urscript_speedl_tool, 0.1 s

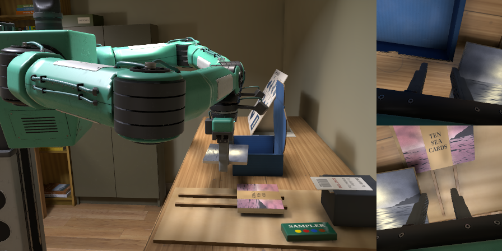R 81 286 849, -1 100 -1, -17 -1 -99, 40. L 119 288 1066, 1 100 1, -17 1 -99, 41. Base. Camera 392, -1 21 98, 100 3 0

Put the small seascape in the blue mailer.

speedl(in_tool([0.073, -0.235, -0.002, -0.01, -0.01, -0.06]), a=5) # right
rq_move(154) # right
speedl(in_tool([0.062, -0.227, -0.008, 0.01, -0.01, -0.09]), a=5) # left
rq_move(152) # left
set_base([0.000, 0.000, 0.00])
